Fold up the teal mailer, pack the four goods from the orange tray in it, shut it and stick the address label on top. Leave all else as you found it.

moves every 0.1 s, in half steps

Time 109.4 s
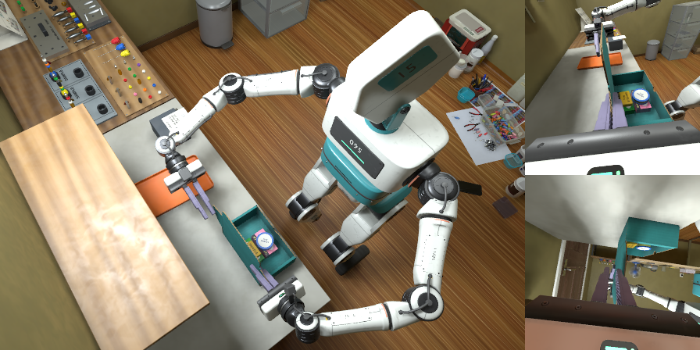C563 R472793362557531424580500560015e486760467 L507797325449550570580500559003e614754292

R539506506500500500540
R542506496
R545506475e501500507
R547508458e499500488
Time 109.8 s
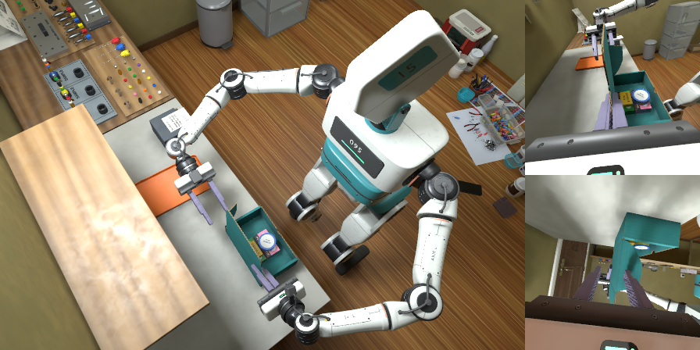C563 R481794360556531423580500559055e486761472 L507797325450550571582500557003e614754292

R543510452e499504479
R538506449
R530504455
R520504472
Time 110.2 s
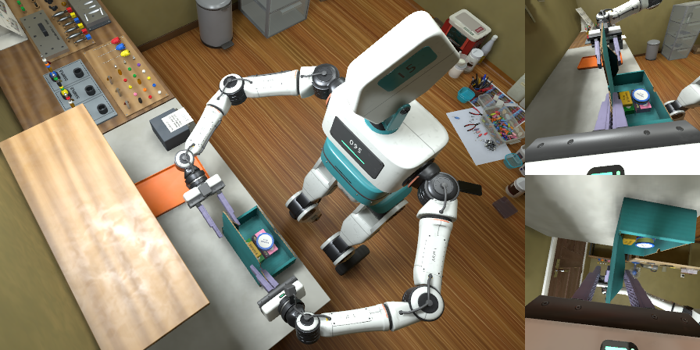C563 R488795351557531424580500560055e486762467 L507797324449550569580500560003e615754292

hold
hold
R497500501500502500460
R498500499500502500460
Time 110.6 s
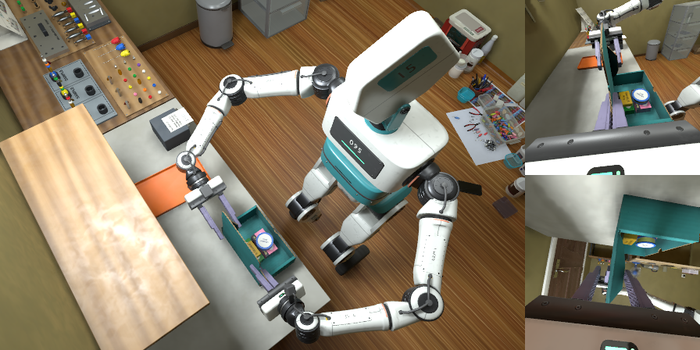C563 R489796350557531424580500560055e486762466 L506797325448550569580500560003e615754292

R500500500500500500460
hold
R497500501500500500460
R496500500500500500479
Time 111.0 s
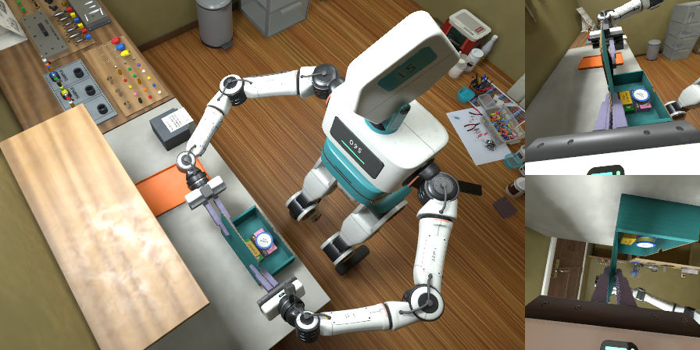C563 R489796350557531424580500560015e486762466 L506797325448550569580500560003e615754292

hold
hold
hold
hold
hold
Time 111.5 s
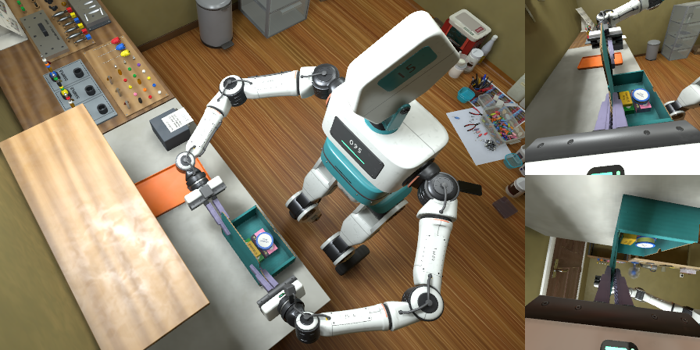C563 R489796350558531424579500561008e486762466 L506797325448550569580500560003e614754292

hold
R496498498500504500500 L502500501500500500523
hold
hold
hold
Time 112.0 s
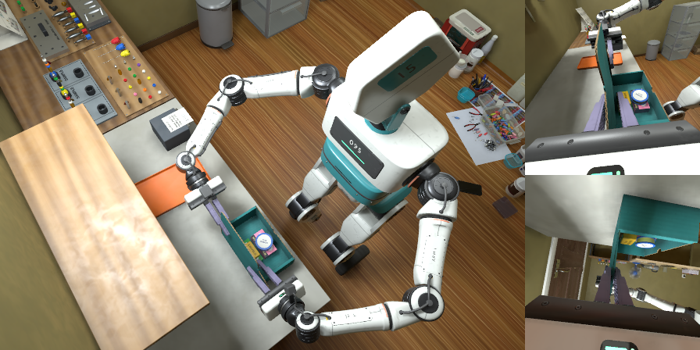C563 R488796350556531424580500559008e486762466 L507797325448550569580500560026e615754292

hold
R502500501
L507494490
L521484470
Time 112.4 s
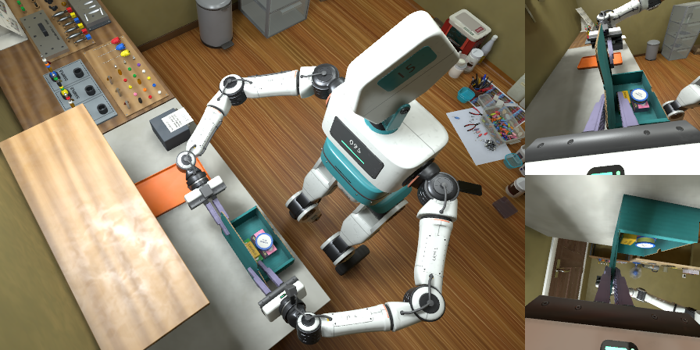C563 R488796350556531423581500559008e486762467 L507796324449550569580500560026e615754292

L530476455
L535476455
L534476456
L533476454
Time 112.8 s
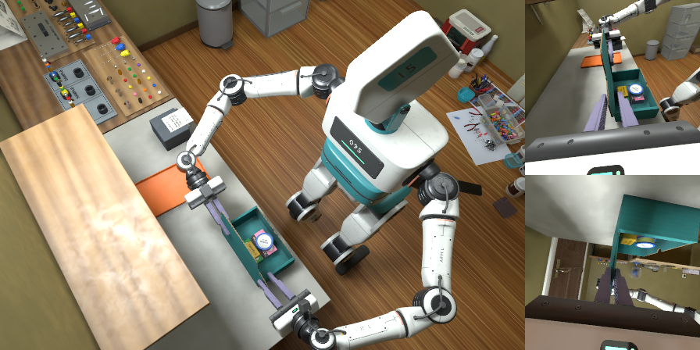C563 R488796350556531423580500559008e486762467 L515790313448550569580500560026e621751291

L532478447500500500474
L531480435
L512488442
L481500465
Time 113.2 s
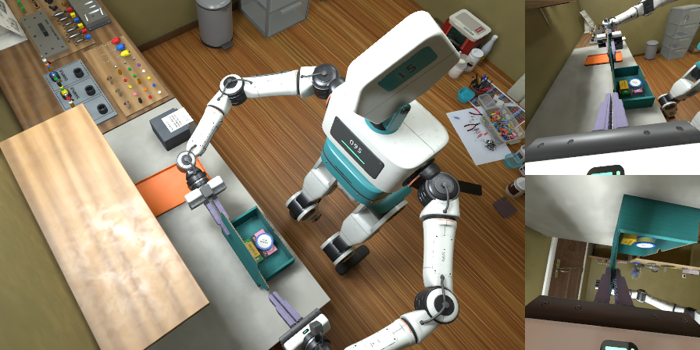C563 R489796350556531423580500559008e486762467 L520787300448550569580500560000e621750290

L465512494
L467518522
L480518537e500502500
L493514543500500500500
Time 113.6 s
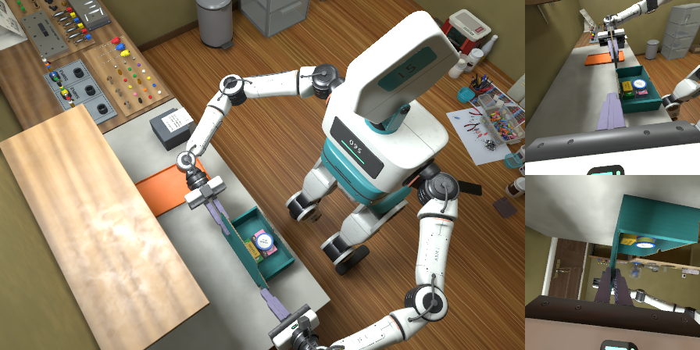C563 R488796350557531424580500559008e486762467 L514790305448550569580500560000e615751292

L509510542
L523510540
L530506543
L527508551
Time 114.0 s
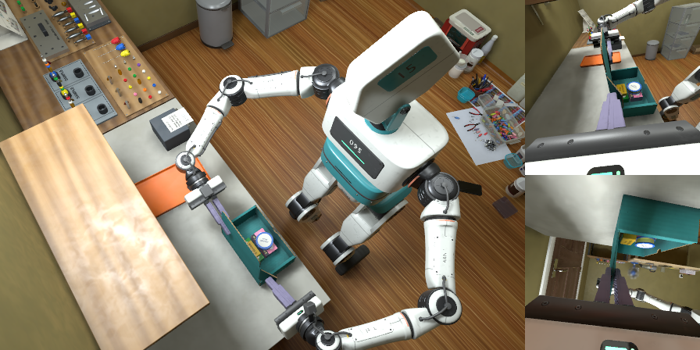C563 R489796351558531425579501561008e486762466 L518792314447550569580500560000e624751290

L514508555
L502510556
R500500500496506505500 L501512549
R508500506487506518500 L512512535
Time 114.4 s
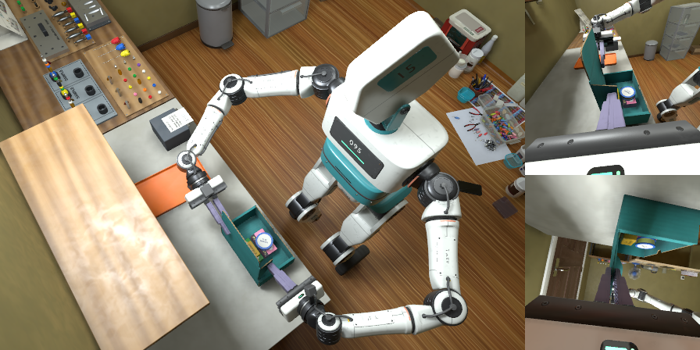C563 R489796351556531423580505560008e486762467 L519794324448550569580500560000e628752290

R521502512480502528500 L518512522
R523506513477500529500 L522516519
R523508513477500529500 L521520517
R521508512476500531500 L519522516
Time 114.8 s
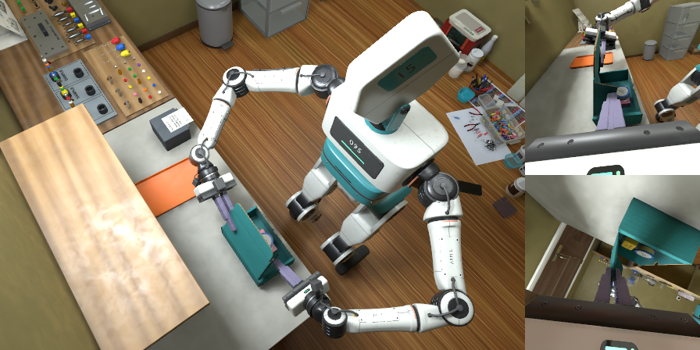C563 R494797354548530417576533556008e488765478 L524797328448550569580500560000e633753290

R520510514476498531500 L517522515
R520512514477498529500 L516524512e509498500
R521516512477498529500 L515526511e511500501
R519516511477498529500 L513528511
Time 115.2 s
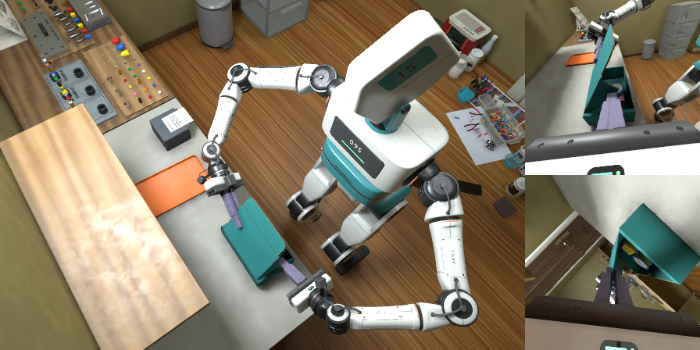C563 R497800357541526413565559548008e492768486 L528803331448550569580500560000e636754290

R519518511477498529500 L511528510
R517520510477498529500 L509530509
R517520510478498527500 L508528506
R514520507480498524500e518526513 L506528505
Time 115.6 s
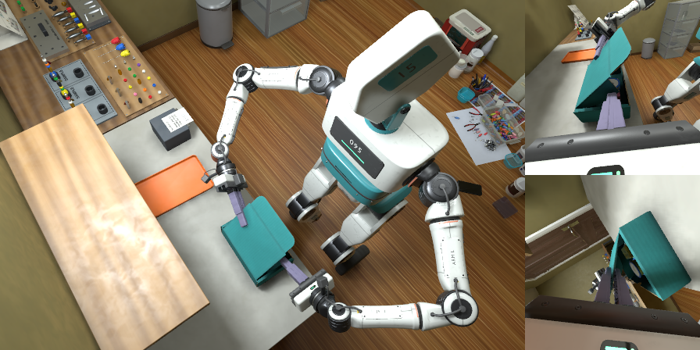C563 R501804359536520409549579536008e497775491 L530809332448550569580500560000e638756290

R511516505484498519500 L503522504
R507510503491498509500 L499512502
R504504502496498503500
R503504499 L499500502
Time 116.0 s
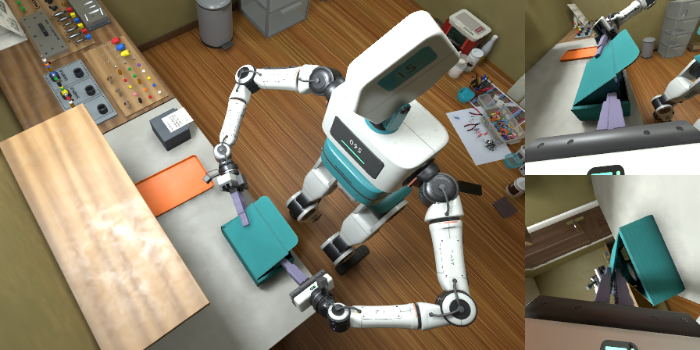C563 R502805360535517408543584532008e499777492 L531811333448550569580500560000e638758290

R503502499500500500500
hold
hold
hold
R501502498 L518488480497502507500
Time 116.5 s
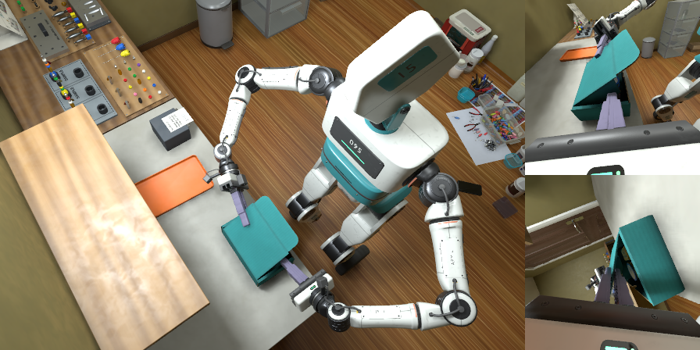C563 R502805360535517408543585532008e499777493 L531812333448550569580500560000e638758290

L535472464493502514500
L531456468492502516500
L518442480493502514540
L508424488495502515540
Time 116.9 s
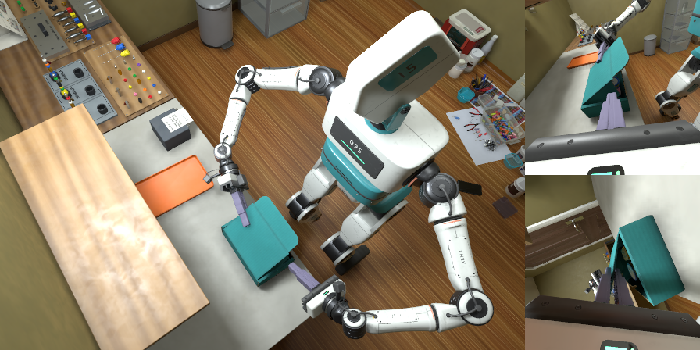C563 R502805360535517408543585532008e499777492 L537802326444548567580512558000e648755291

L503414495495502515540
L496424503493504514540
L493440510492504516530e509482500
L486458524494502517500e504488500
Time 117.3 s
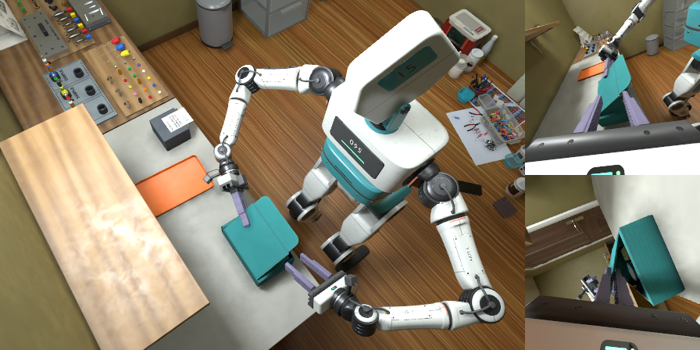C563 R502805360535517408543585532008e499778492 L536785327440545566579525556049e651750291

L478476541495502515500e498498499
L467492560493502514500e484506497
L458500575492502516500e471512495
L452502581494502517500e459508494
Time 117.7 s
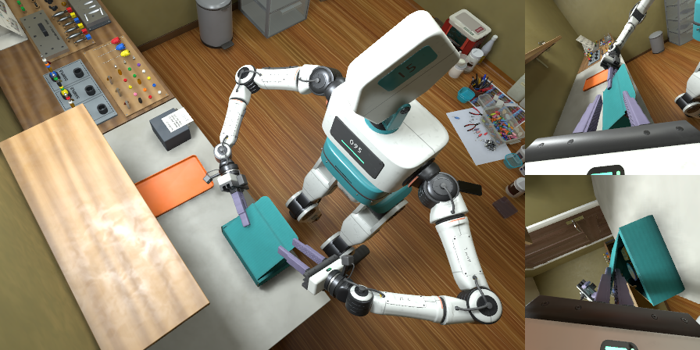C563 R502805360535517408543585532008e499778492 L529782340435541565576538553049e648751290

L454502582495502515500e452508495
L454504582493502514500
L458506578493502514500
L482516551
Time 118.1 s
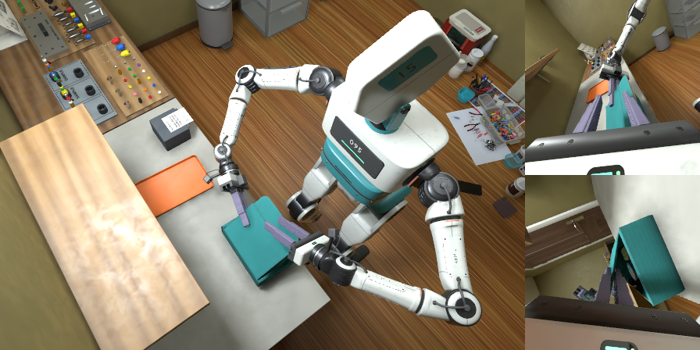C563 R502805360535517408543585532008e499777492 L520783356433537564573547549049e636753289

L506528520
L513536506
L507542503500500500500
L503544499
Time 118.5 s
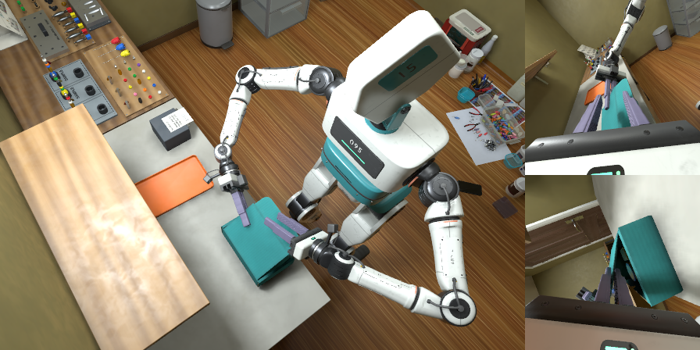C563 R502806360535517408541585532008e499778492 L520789361431535564571550549049e636756290

R499496497500500496500 L497546496
L489544490
L485540486498500499478
L477534478
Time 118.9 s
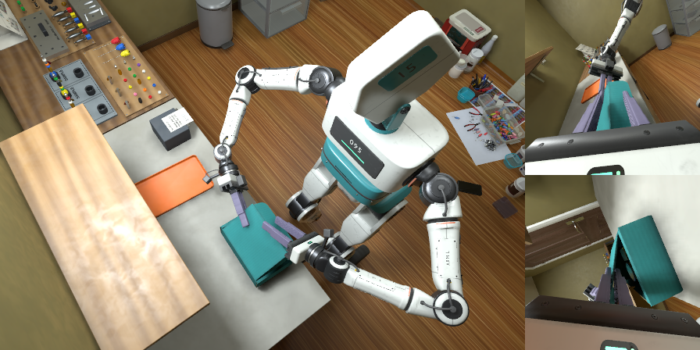C563 R501806360535517408542585532008e499778492 L518797360432534564572550549049e634762291

R505496503 L474528476
L478516481
L491516487497496496497
R513496502
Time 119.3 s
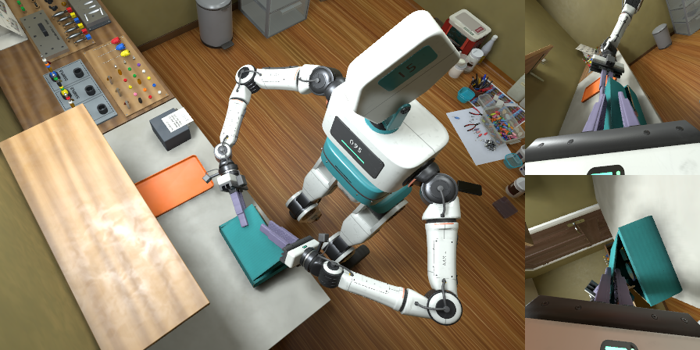C563 R500806360533518407542585531008e499778493 L515799359432534565571550549028e632764292

hold
hold
hold
R513496502500494496520
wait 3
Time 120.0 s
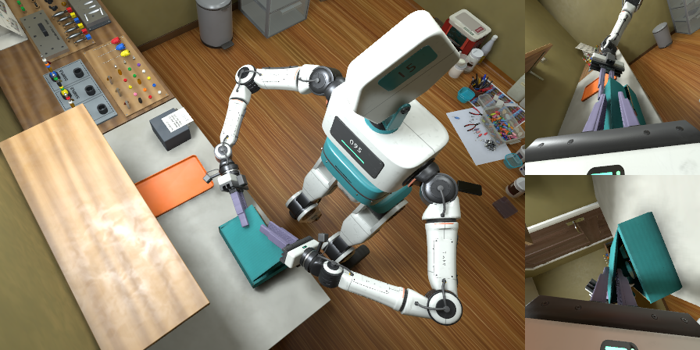C563 R502806360535517408542585532027e499778492 L515800358432535564571550549028e632764292

R499500502499498497500 L498506495
hold
R494498517 L500504496500500500500
R483492545
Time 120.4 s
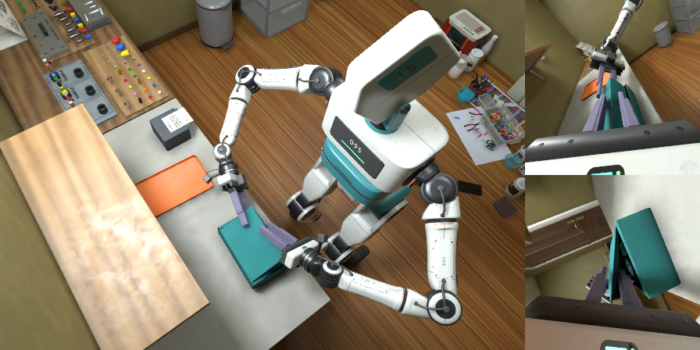C563 R502805360536516408542585532028e499777493 L515800358431535564571550549028e632765292

R474488568
R472488573
R476484559512504494472
R484476534535510488500
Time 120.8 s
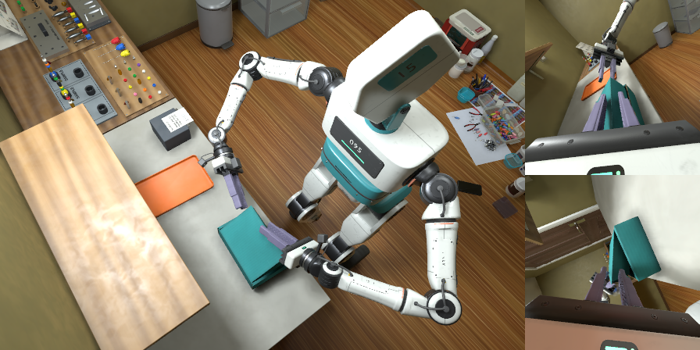C563 R496802376534519408544583534028e502770504 L515801358431535564571550549028e632765292

R489470515547516485500 L500504496497500501500
R497466496545516484500 L503508499496500505500
R504464487542516482500 L504512502494500508500
R513472477542516482500 L505514503490500511500
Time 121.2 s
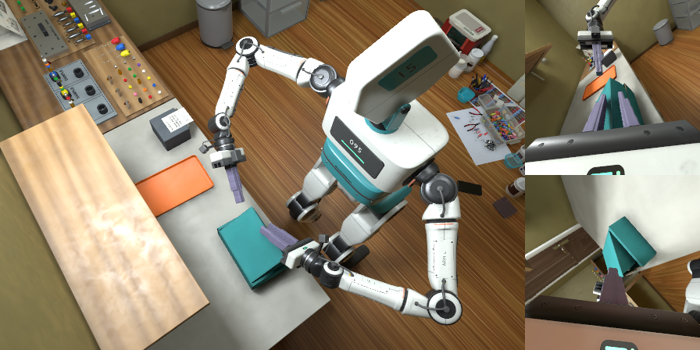C563 R495795376528546416558562553000e498755505 L516802358430534563570554548028e633766293

R522486468544516483500 L505514503490500511500
R529496458546518482500 L505516503492500512500
R533508449551520482500 L506524505492500512500
R538522447556522480500 L507530503490500511500
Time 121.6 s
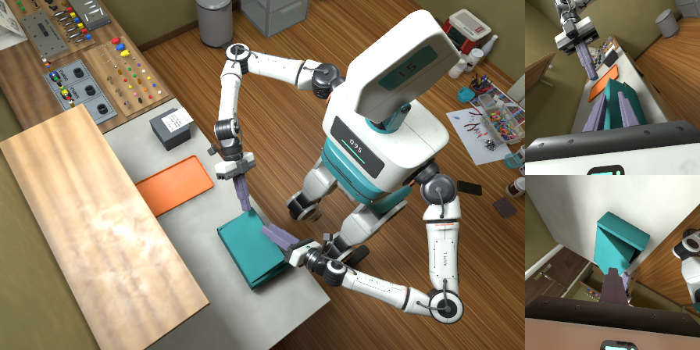C563 R501793369526567430570537561000e488751487 L516803358427531561563563545028e636770294

R532536465559522479500e468474376 L507530503
R520546485553520481500e483478401 L505528503495502496508
R512540499532514489500e494490448 L505528503
R509530504
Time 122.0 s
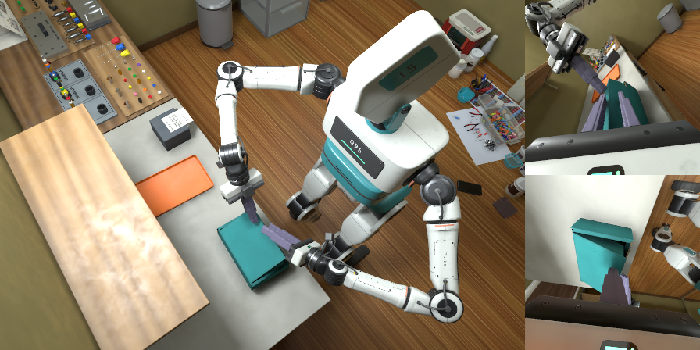C563 R507801363528586458582501557000e484746466 L516803358425528560559568543029e637772295

R506522505
hold
hold
hold
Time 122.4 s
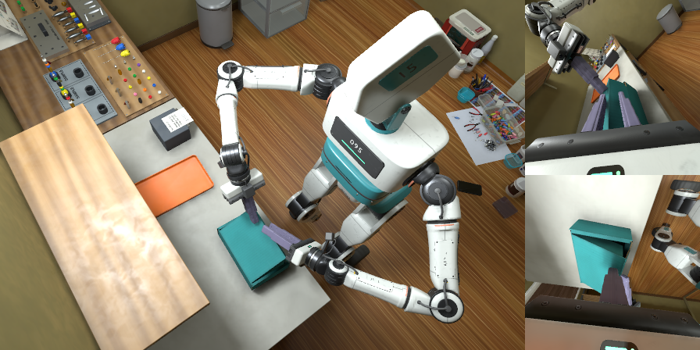C563 R507802363527586458583501556000e484746466 L517804358425528560559568543030e637772295

hold
R503516504 L498518499498500495500
R502512501 L494512495498500495514
R502508501 L490510493
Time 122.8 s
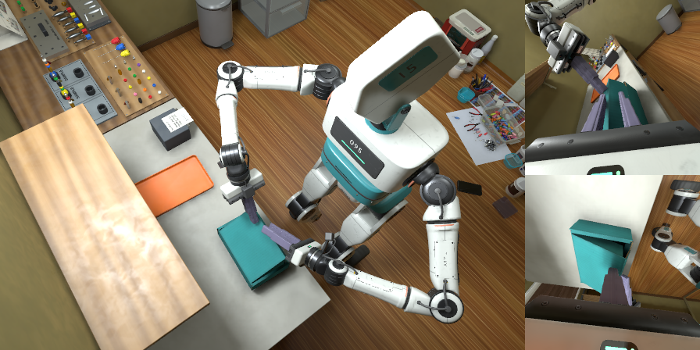C563 R507802363527586458583501556000e484746466 L517804358425528560560567543030e637771294

R502506501 L486508491497500496532e484488497
L484508488e486490498
L484506488e487494498
L486498493
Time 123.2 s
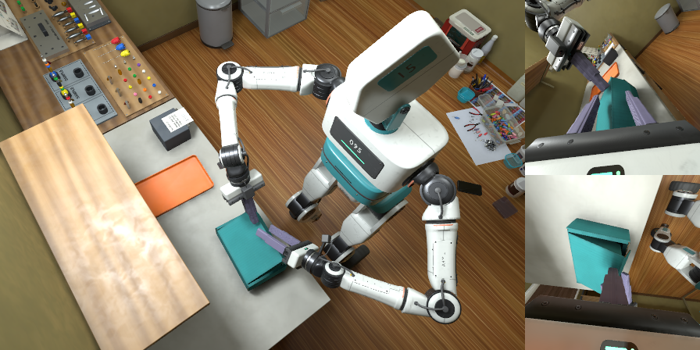C563 R507803363528587459583500556000e484746466 L515805357426530560562567542062e635770294

L489496495
L490498493
L492498494
L494500495
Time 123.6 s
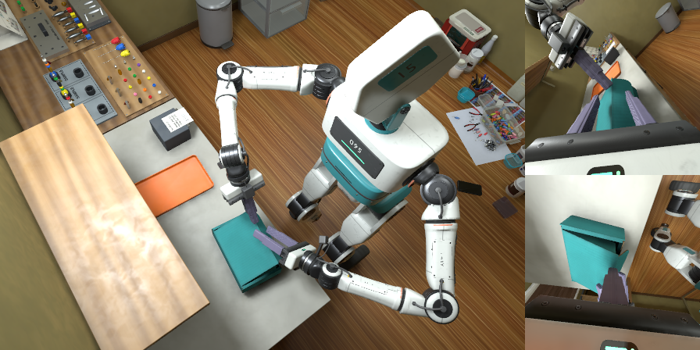C563 R507802363528587459582500557000e484746466 L512804355426530560561567542062e633770294

L495500497
hold
hold
hold
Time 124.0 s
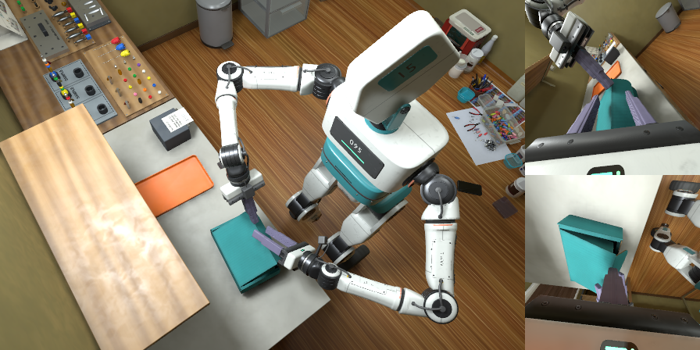C563 R507802363528587459582500557000e484746466 L512804355426530560561567542062e633770294

R496486500 L501488498506504492492
R491468500 L501474498510508485500
R485452504 L498472499510508483500
R480448504501502498500 L500476500510506485500
